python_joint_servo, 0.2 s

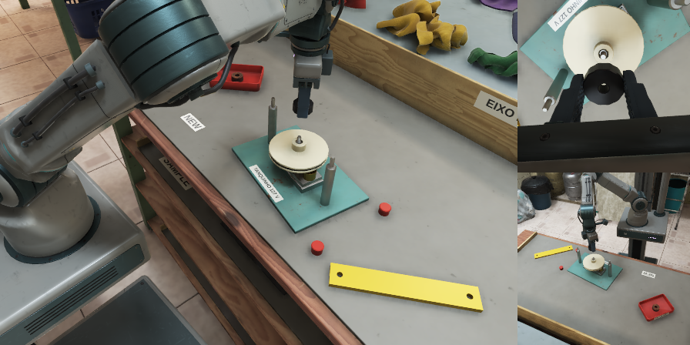R joints 69 50 79 97 -51 76 -111, 538 -175 205, 1 1 -100, 77 64 1, 39. Torso joints 494. Base. Camera 15 -579 661, 50 51 -70, 71 -70 0
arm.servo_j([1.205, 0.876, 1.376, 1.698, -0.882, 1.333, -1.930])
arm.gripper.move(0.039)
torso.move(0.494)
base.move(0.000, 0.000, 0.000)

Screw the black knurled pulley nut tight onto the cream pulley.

arm.servo_j([1.198, 0.890, 1.353, 1.715, -0.899, 1.304, -1.919])
arm.gripper.move(0.029)
